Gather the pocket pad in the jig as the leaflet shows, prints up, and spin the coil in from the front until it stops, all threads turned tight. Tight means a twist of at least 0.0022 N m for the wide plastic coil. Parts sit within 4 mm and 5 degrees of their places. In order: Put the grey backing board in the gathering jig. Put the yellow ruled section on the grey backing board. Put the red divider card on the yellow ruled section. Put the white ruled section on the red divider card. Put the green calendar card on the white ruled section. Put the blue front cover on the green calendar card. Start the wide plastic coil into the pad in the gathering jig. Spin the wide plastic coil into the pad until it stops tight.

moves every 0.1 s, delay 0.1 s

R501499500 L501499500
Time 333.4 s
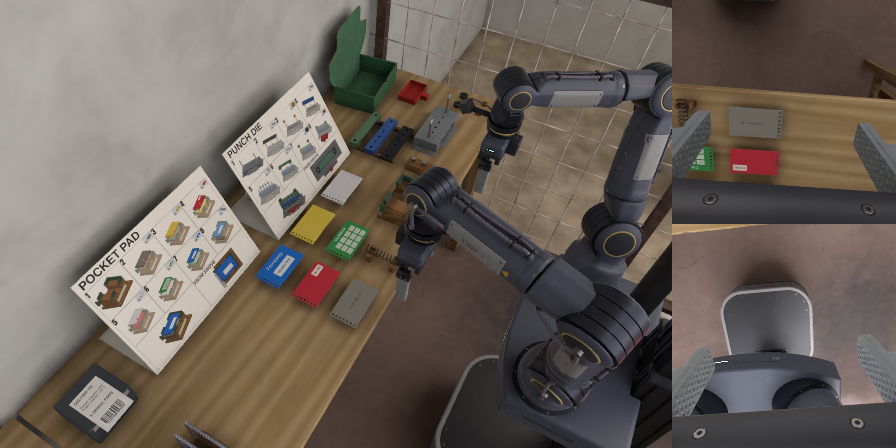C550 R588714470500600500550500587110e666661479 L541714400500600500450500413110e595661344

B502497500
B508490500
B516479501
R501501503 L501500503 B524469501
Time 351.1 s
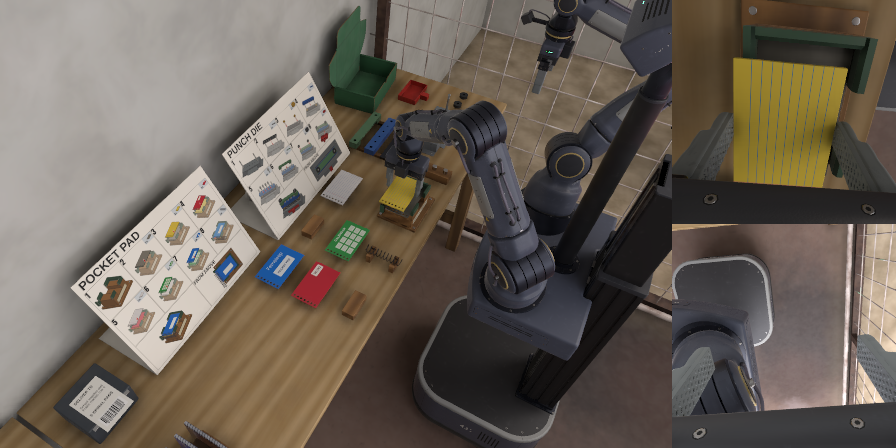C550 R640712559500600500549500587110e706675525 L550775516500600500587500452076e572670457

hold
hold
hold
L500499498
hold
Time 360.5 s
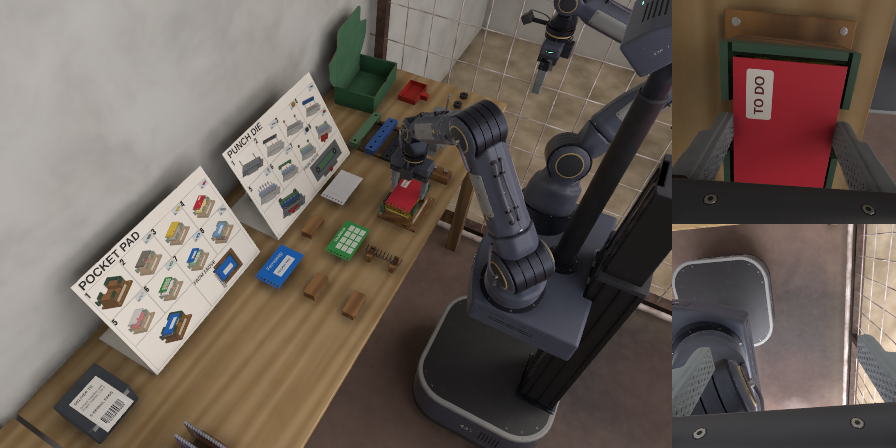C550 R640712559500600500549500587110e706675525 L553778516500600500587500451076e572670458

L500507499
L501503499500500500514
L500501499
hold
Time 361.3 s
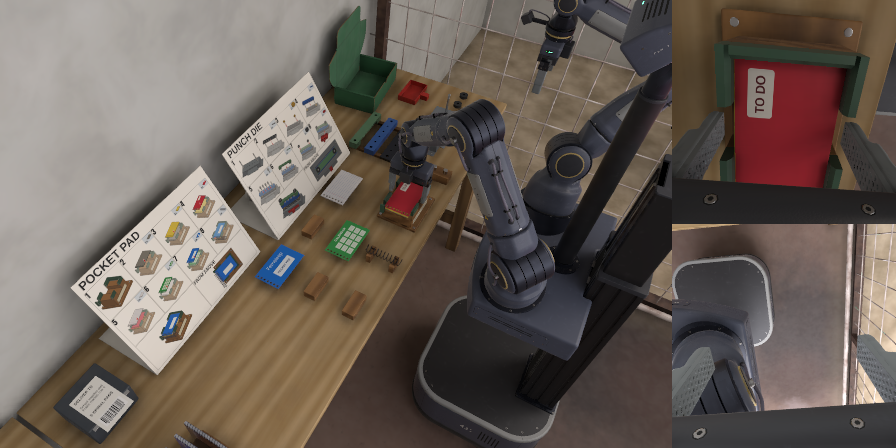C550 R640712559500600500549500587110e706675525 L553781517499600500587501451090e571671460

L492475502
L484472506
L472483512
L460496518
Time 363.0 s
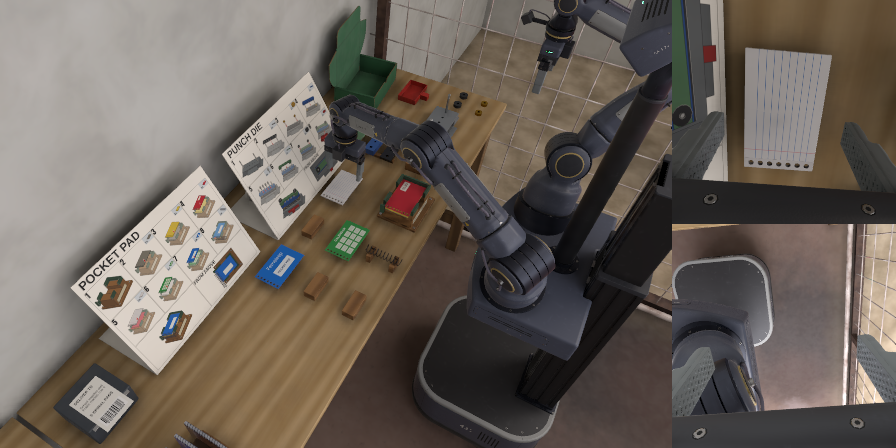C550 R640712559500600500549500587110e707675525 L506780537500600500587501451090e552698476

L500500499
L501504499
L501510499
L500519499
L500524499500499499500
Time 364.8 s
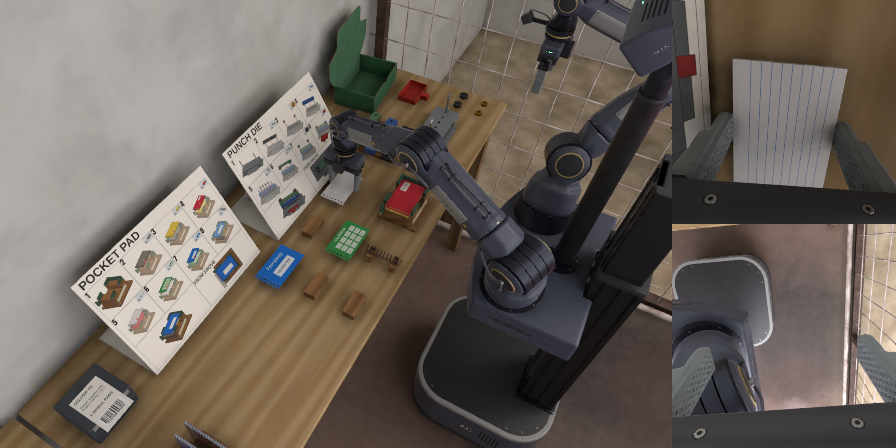C550 R640712559500600500549500587110e707675525 L507792537500600500587500451075e550704478

L500491499
L501482498500500500500
L505468497500500500496e504484492
L511458494500500500509e508475487
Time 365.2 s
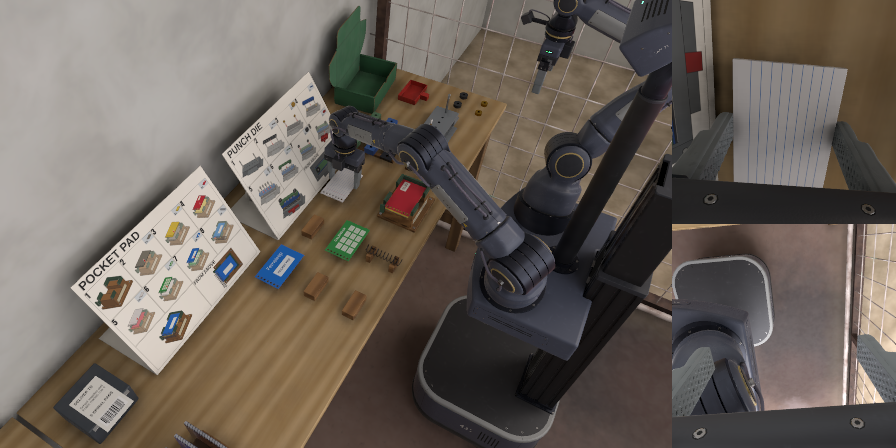C550 R640712559500600500549500587110e707675525 L507787537500600500587500451075e551702478

L524460488e514465482
L537471483
L546485479
L549497477
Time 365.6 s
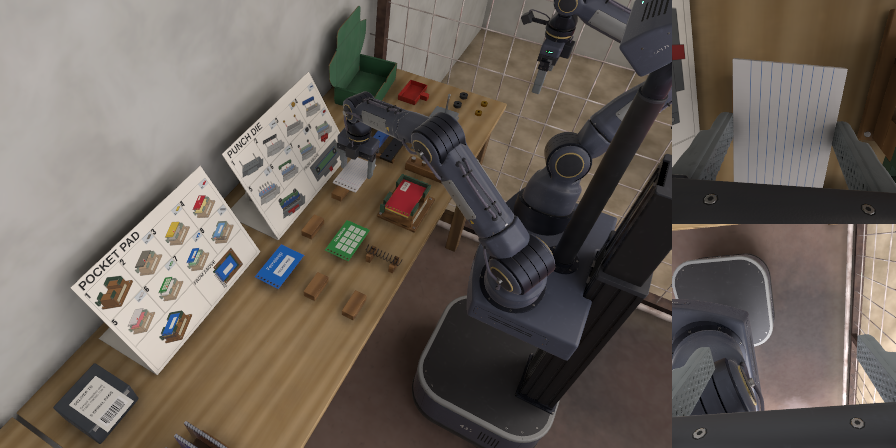C550 R640712559500600500549500587110e707675525 L518773532500600501587501451075e556688470

L551502476
L550503476
L549503477
L546503478
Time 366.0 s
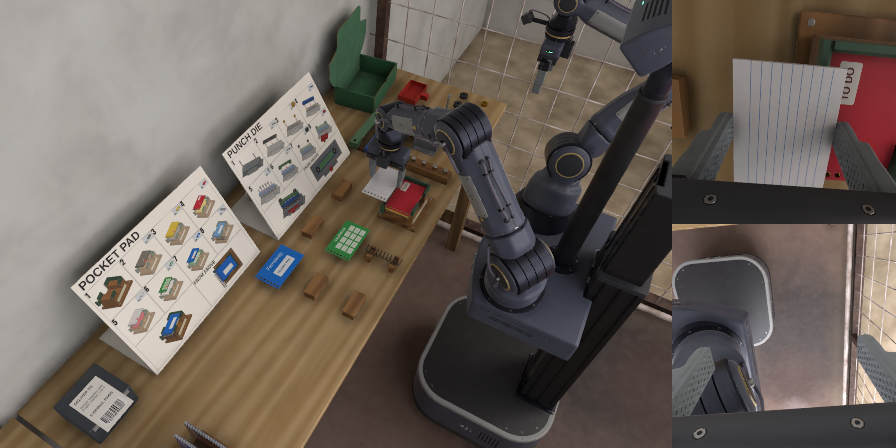C550 R640712559500600500549500587110e706675525 L539774523500600501587500451075e566675462

L536502483
L523501488
L511500494
hold
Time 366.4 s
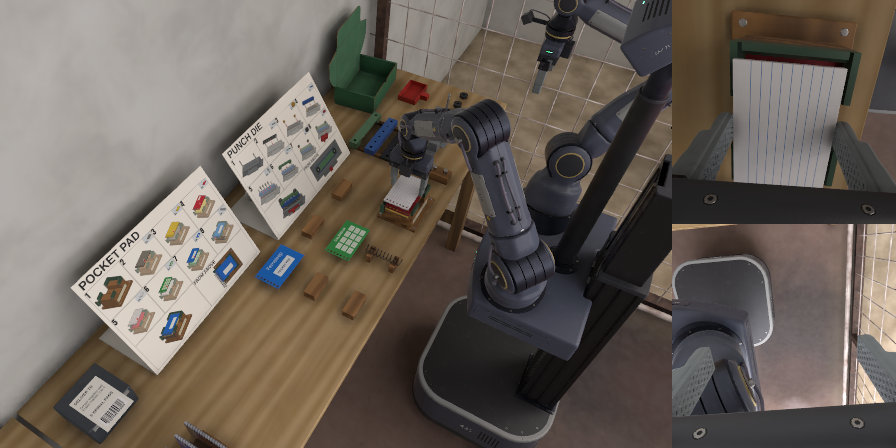C550 R640712559500600500549500587110e706675525 L552775517500600500587500451075e573669458

hold
L500500499
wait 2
L500505499
L500511499e495505505
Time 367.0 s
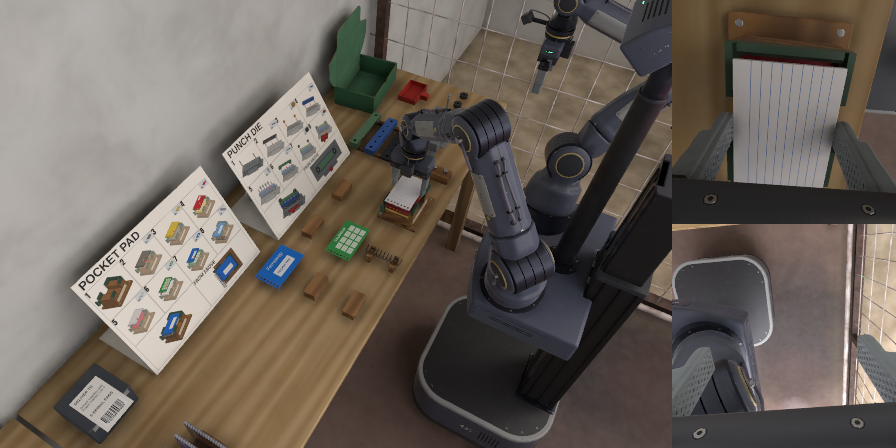C550 R640712559500600500549500587110e706675525 L553775517500600500587500451075e573669457

L500513498499500500500e495505506
L500510499e497504505
L500506499e498502504
L500503499500500501514
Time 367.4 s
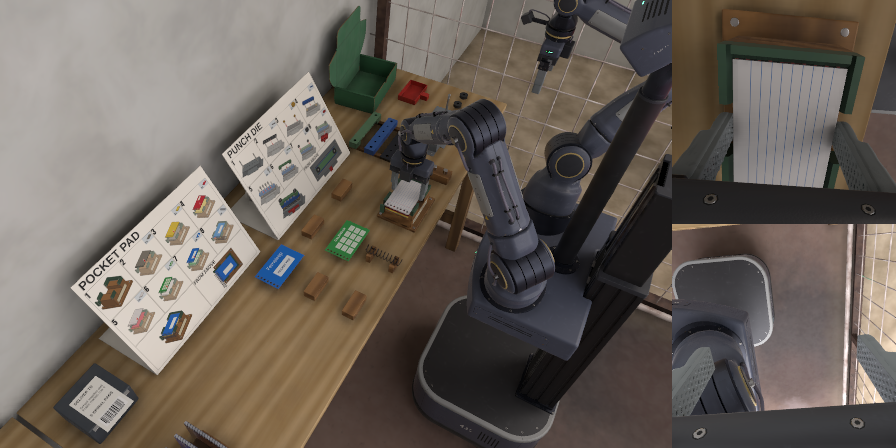C550 R640712559500600500549500587110e706675525 L553780517500600499587499451075e571671460

hold
hold
hold
hold
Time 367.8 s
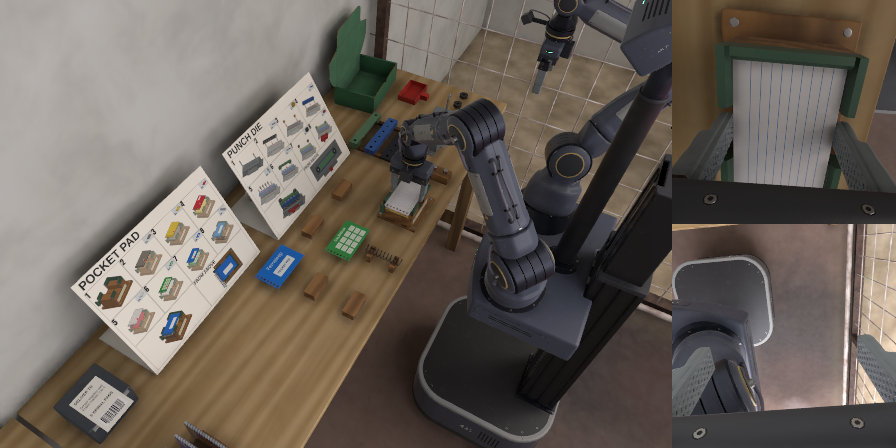C550 R640712559500600500549500587110e707674525 L553781517500600499587500451075e571671460

hold
hold
hold
L500498499
L500492499
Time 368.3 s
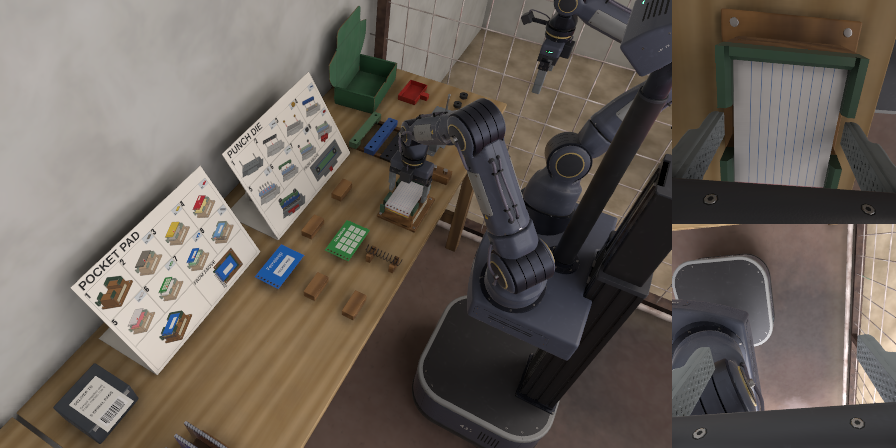C550 R640712559500600500549500587110e707674525 L553781517500600499587500451089e571671460

L499484498
L493476493
L484474487
L472483478
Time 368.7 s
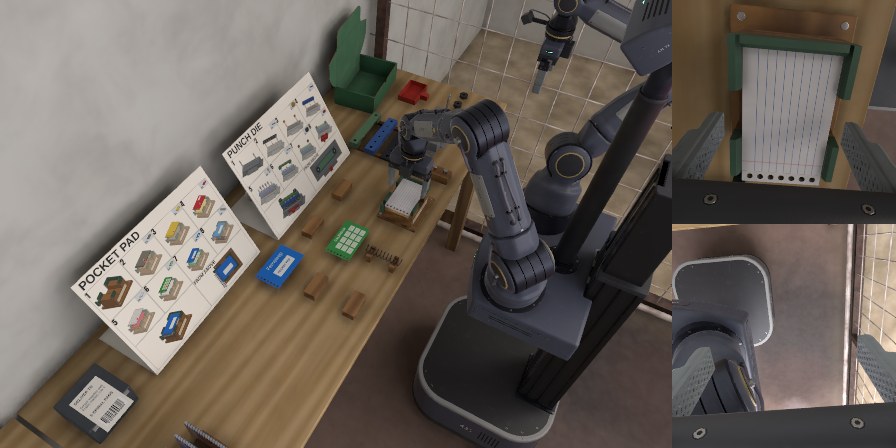C550 R640712559500600500549500587110e707674525 L550774515499600499587500451089e572669457

L463498472
L459508469
L457511468501500500500
L457512467
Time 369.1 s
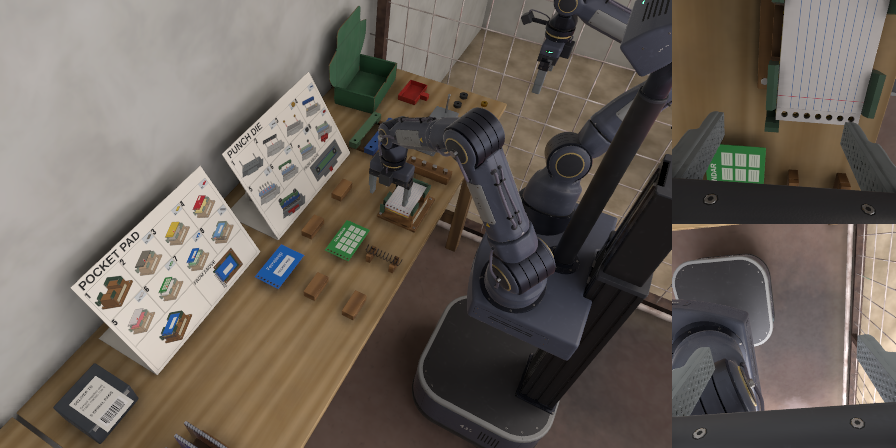C550 R640712559500600500549500587110e707674525 L535773504500600499587500451089e568669449

L458512468
L459511469
L461511471
L470508477
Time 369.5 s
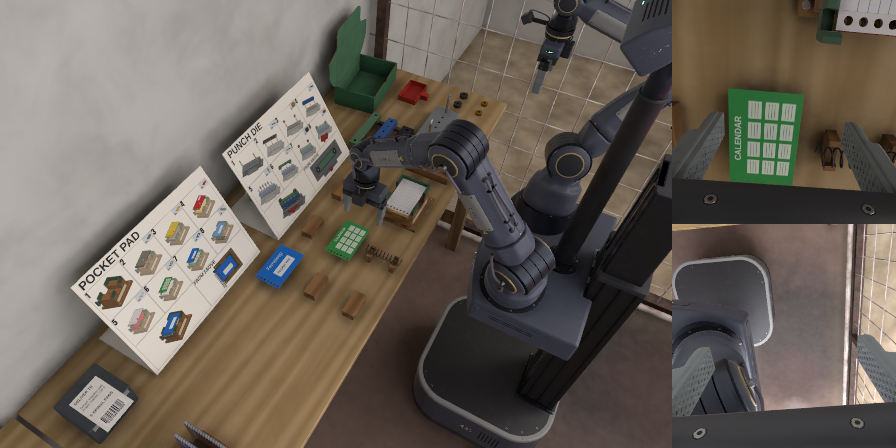C550 R640712559500600500549500587110e707674525 L518778491500600500587500451089e560672444

L482505485e489507493
L492501493
hold
L501499500500500500500
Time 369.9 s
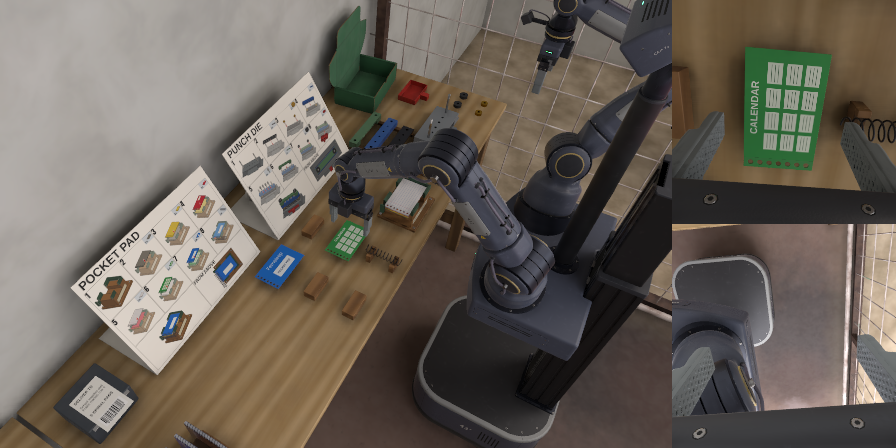C550 R640712559500600500549500587110e707675525 L511780485500600500587500451089e556675441

L501499500
hold
L501500499
L501504499
L501510500
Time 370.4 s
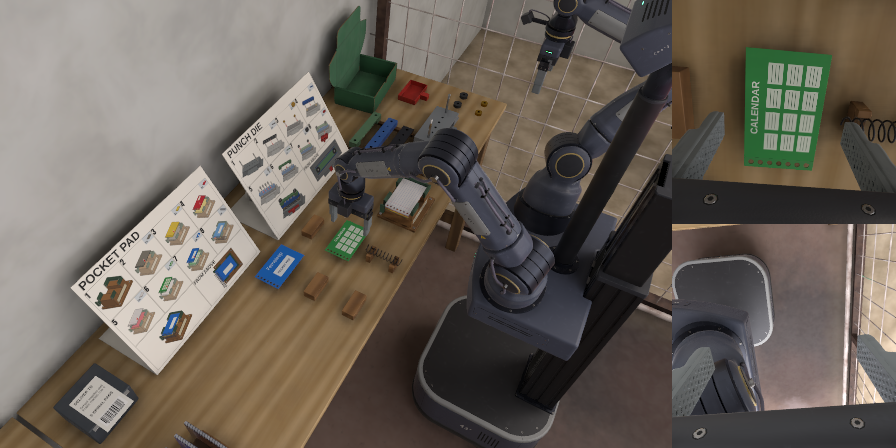C550 R640712559500600500549500587110e706675525 L511780485500600500587500451089e556675441

L501519500
L501525500
L501522499
L501515499
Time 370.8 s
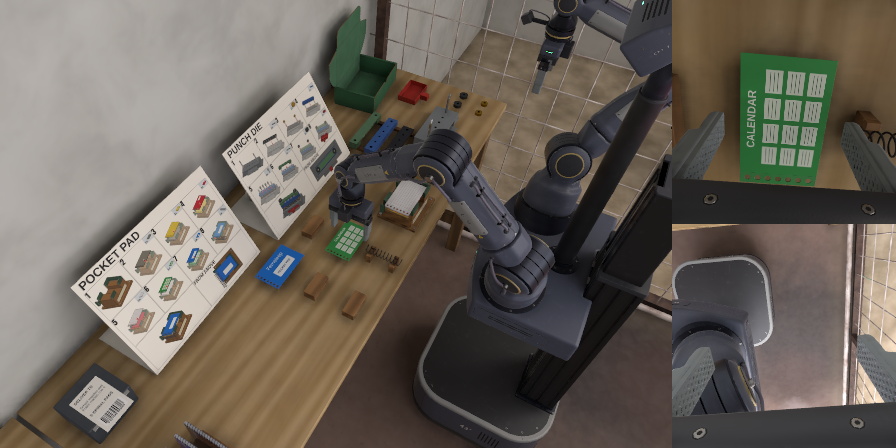C550 R640712559500600500549500587110e706675525 L511787486500600500587500451089e553677444

L500508499
L500505499
hold
hold
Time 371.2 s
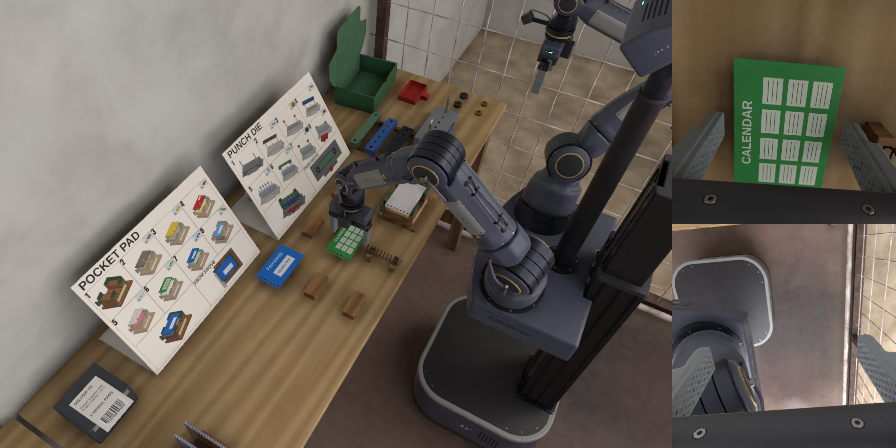C550 R640712559500600500549500587110e707675525 L511792486500600500587500451089e551679446

L501499500500500500485
hold
hold
hold
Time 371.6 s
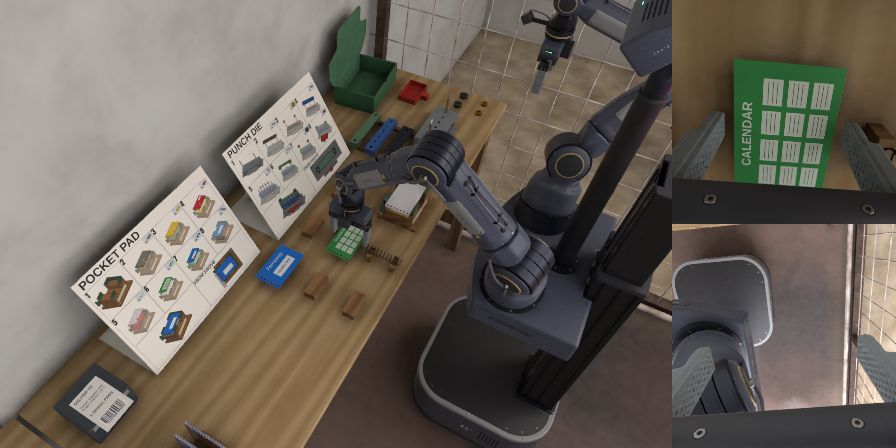C550 R640712559500600500549500587110e706675525 L511793486500600500587500451089e551680446

L500498499
L500491499
L501482499
L506467502
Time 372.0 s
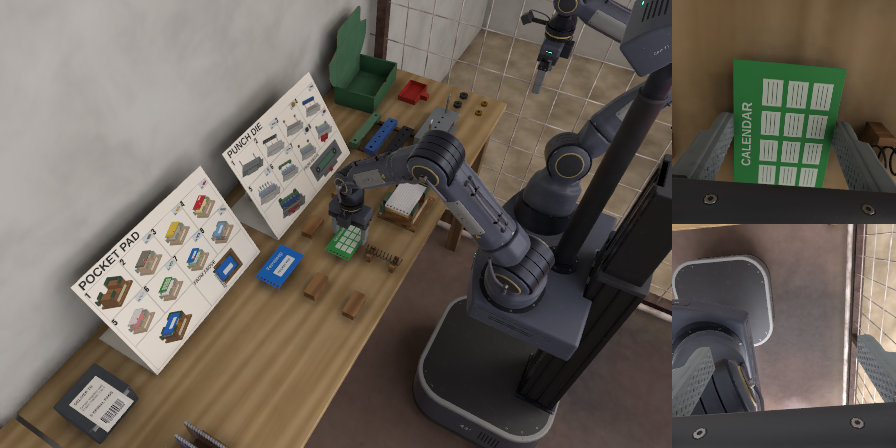C550 R640712559500600500549500587110e706675525 L511792486500600500587500451076e552679445

L512458507
L523461516
L534472524
L542488529
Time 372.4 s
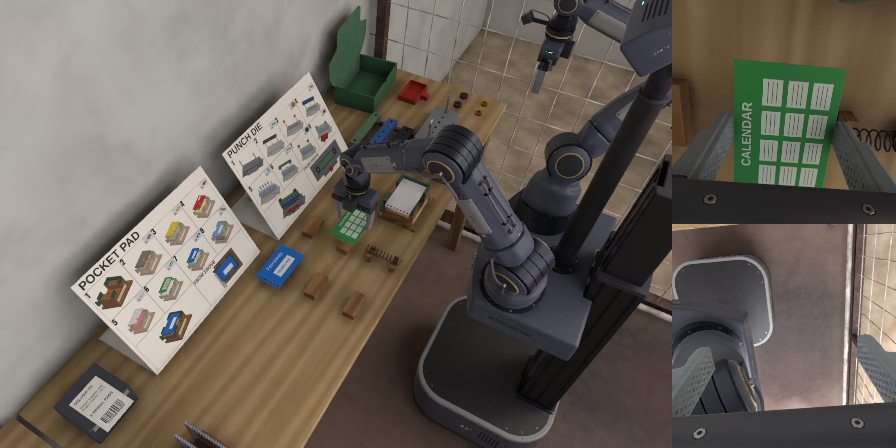C550 R640712559500600500549500587110e707675525 L516776489500600500587500451076e559672442

L545498531
L546502532
L547503532e512498518
L545503531
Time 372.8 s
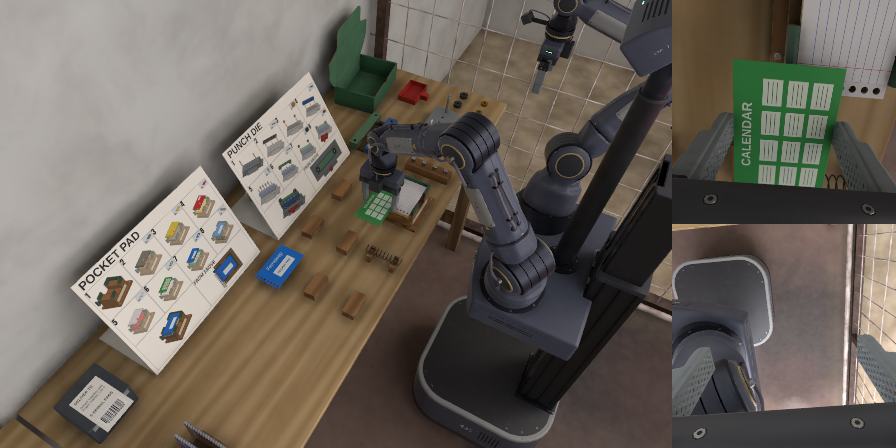C550 R640712559500600500549500587110e706675525 L531774501500600500587500451076e566669448

L542503529
L533502523
L521501514
L511501506
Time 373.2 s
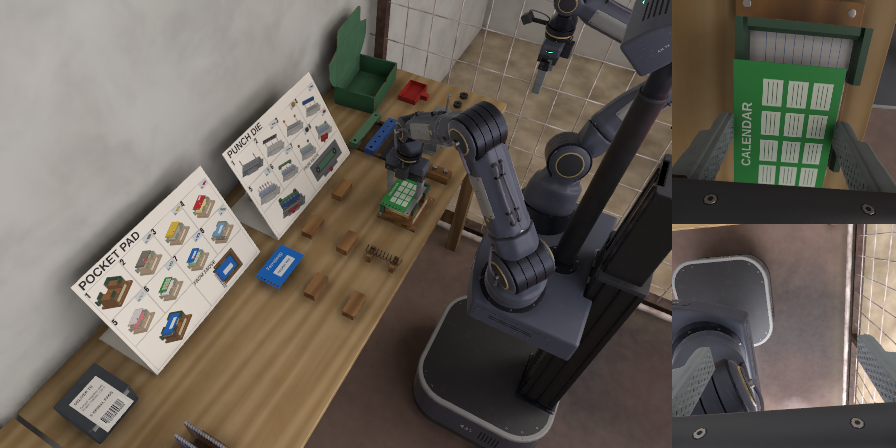C550 R640712559500600500549500587110e707674525 L550775515500600500587500451076e571669456

hold
L500499499
hold
hold
hold
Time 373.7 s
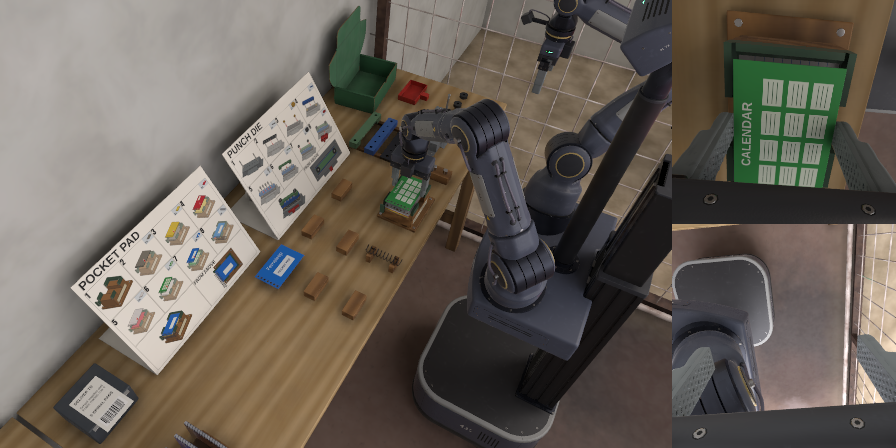C550 R640712559500600500549500587110e707674525 L553775517500600500587500451076e572669457

hold
L500500498
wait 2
L500499499
hold
L500501499
L500505499
L501509499
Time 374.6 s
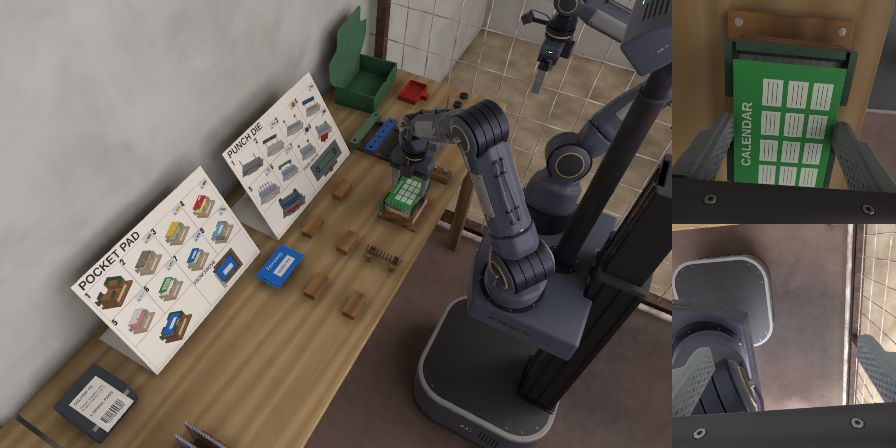C550 R640712559500600500549500587110e707674525 L553776517500600500587500451076e572669457

L501509499
L500507499
L500504499
L500502499500500500514
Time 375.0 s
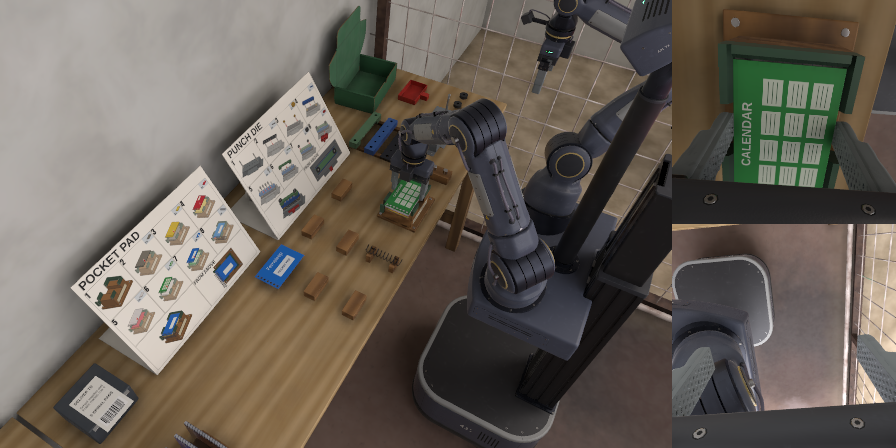C550 R640712559500600500549500587110e707674525 L553780517500600500587500451076e572671459

hold
hold
hold
hold
hold
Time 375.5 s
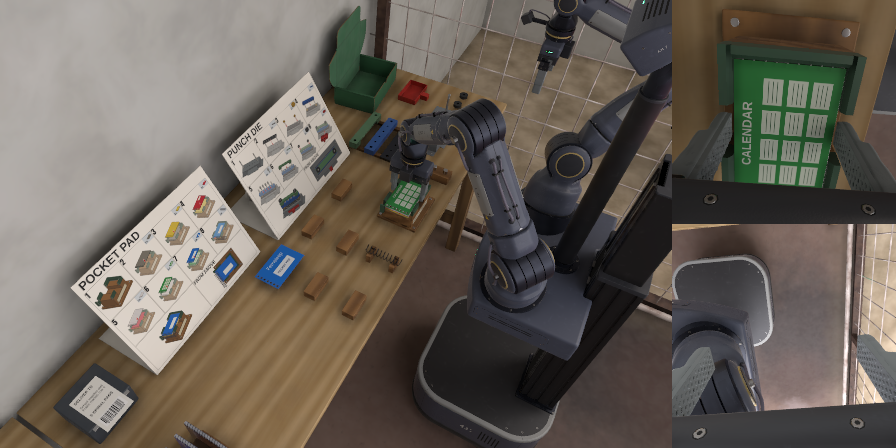C550 R640712559500600500549500587110e707674525 L553780517500600500587500451078e571671460

L500495499
L500487498
L494479495
L485473489
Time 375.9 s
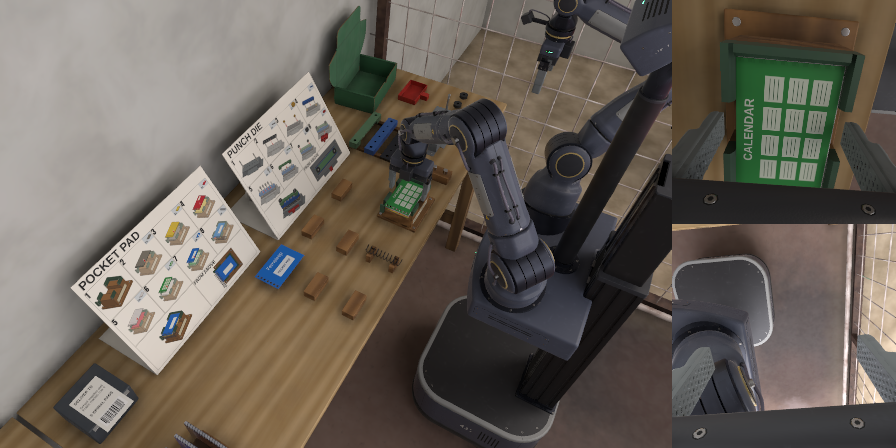C550 R640712559500600500549500587110e707674525 L552778517500600500587500451090e572670458

L472478482
L461490475
L454501471
L453505471
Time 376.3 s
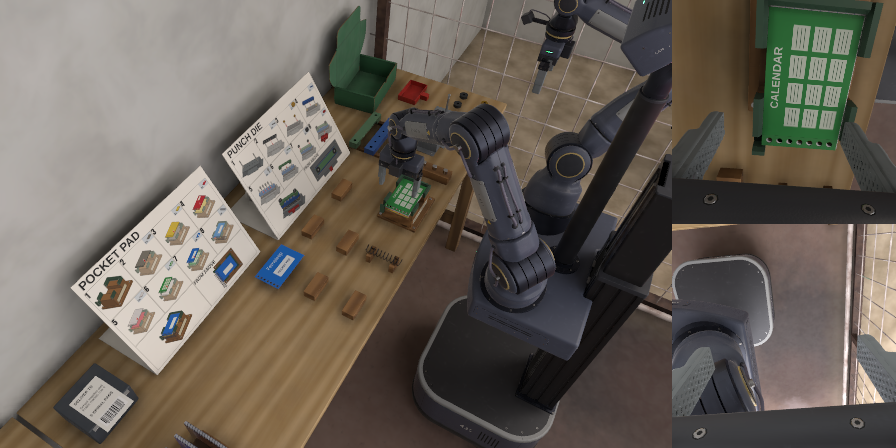C550 R640712559500600500549500587110e707674525 L542770510500600500587500451090e570668451

L453506471
L452506470
L454506471e479510488
L453506470
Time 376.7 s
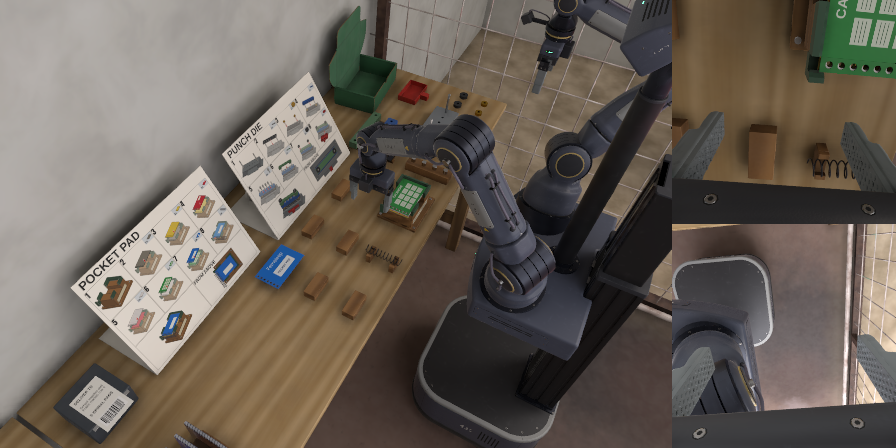C550 R640712559500600500549500587110e707674525 L522772498500600500587500451090e562671446

L453506471
L453506471
L453506471
L453506470
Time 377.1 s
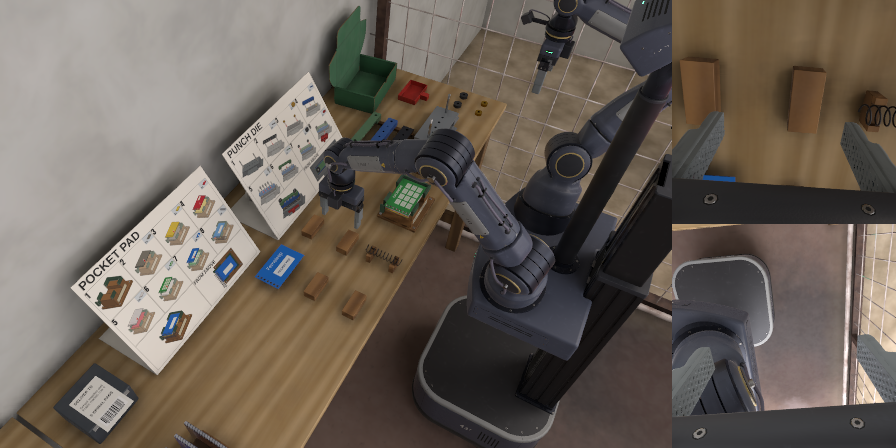C550 R640712559500600500549500587110e707674525 L502775485501600500587499451090e553676442

L453506471
L454506471
L455505472
L456505472
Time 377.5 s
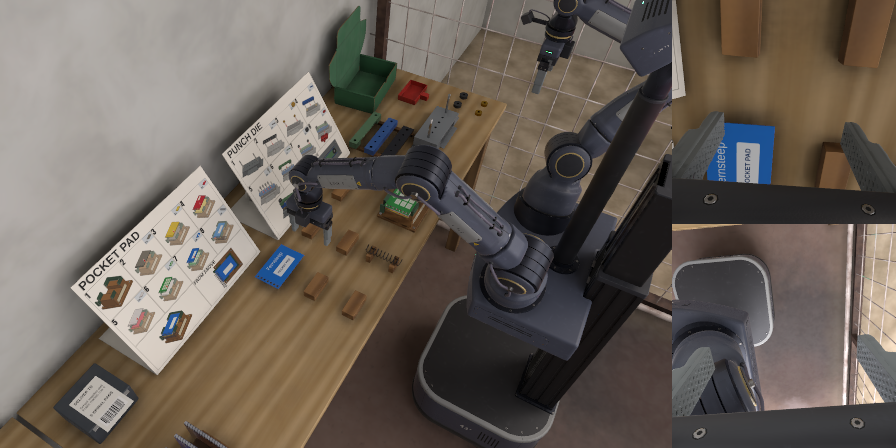C550 R640712559500600500549500587110e707674525 L482778473501600500587499451090e544685439

L462505476
L473503483
L486501491
hold
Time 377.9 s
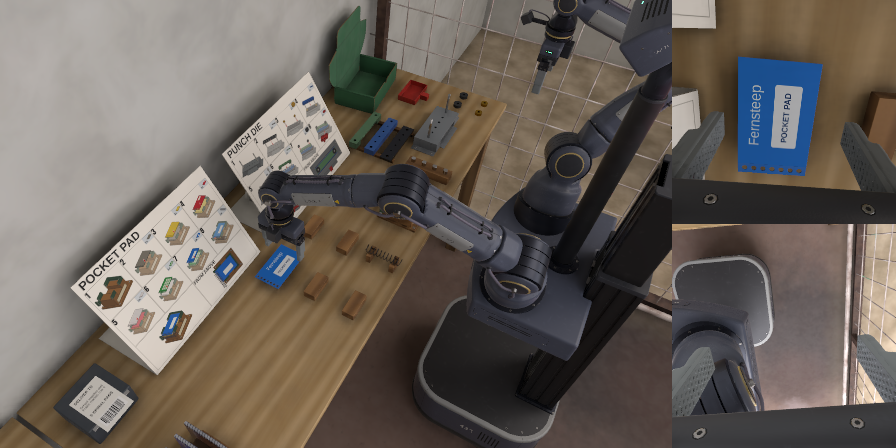C550 R639712559500600500549500587110e707675525 L466780463501600500587499451090e536695437

L500499499
hold
hold
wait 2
L501499501
